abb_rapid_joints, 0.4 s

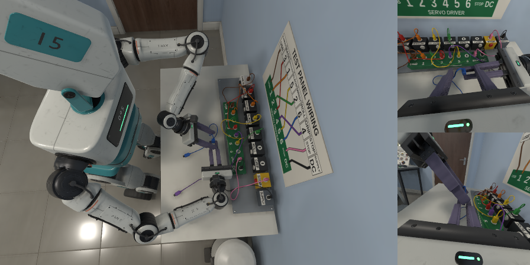R joints 45 22 -55 63 -50 71 -95, 470 48 117, -22 96 -17, 98 22 1, 15. L joints 94 18 -114 126 -143 91 133, 463 60 142, 72 4 -69, 22 -96 17, 65. Torso joints 333. Base. Camera 446 -267 1069, -5 35 -93, 99 16 1
T_ROB_R: MoveAbsJ [44.8,21.7,-55.5,62.9,-50.3,70.5,-95.3], vmax, fine, tool0;
T_ROB_R: g_MoveTo 15.0;
T_ROB_L: MoveAbsJ [93.5,18.1,-113.7,126.0,-142.8,91.2,133.2], vmax, fine, tool0;
T_ROB_L: g_MoveTo 65.0;
Set_torso [333.0];
Set_base [0.0,0.0,0.0];

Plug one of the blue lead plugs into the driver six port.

T_ROB_R: MoveAbsJ [44.8,21.6,-55.5,62.8,-50.3,70.6,-95.4], vmax, fine, tool0;
T_ROB_R: g_MoveTo 0.0;
T_ROB_L: MoveAbsJ [93.1,18.1,-114.0,125.0,-143.3,90.5,132.9], vmax, fine, tool0;
T_ROB_L: g_MoveTo 25.0;
